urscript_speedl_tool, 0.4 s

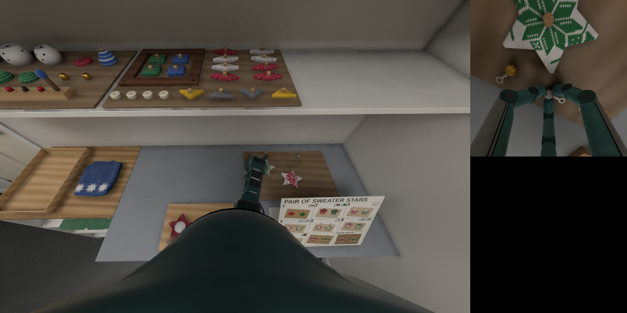R 100 854 454, 0 100 0, 4 0 -100, 16, tips 0 -16 152, 14 8 153, -14 8 153. Base. Camera 878, 0 83 56, 100 0 0

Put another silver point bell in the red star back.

speedl(in_tool([0.000, 0.000, 0.000, 0.00, 0.00, 0.00]), a=5)
rq_move(255)
set_thumb([0.000, 0.010, -0.006])
set_index([-0.016, -0.010, -0.011])
set_middle([0.017, -0.009, -0.011])
set_base([0.000, 0.000, 0.000])
